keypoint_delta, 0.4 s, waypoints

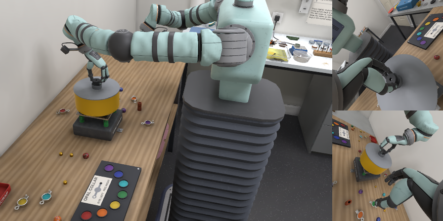R -88 569 1200, 0 100 0, -91 0 -41, 49, tips 13 8 105, 20 70 106, 5 71 105. L -221 594 1041, -11 99 3, -96 -12 25, 21, tips 14 -21 104, 20 -55 106, 5 -54 105. Base. Camera 822, 4 57 82, 100 -7 0

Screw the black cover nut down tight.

R499500500506500501498500497t500500500i500500500m500500500 L498500495523501516486498504t502474491i499516495m500510496 B500500500
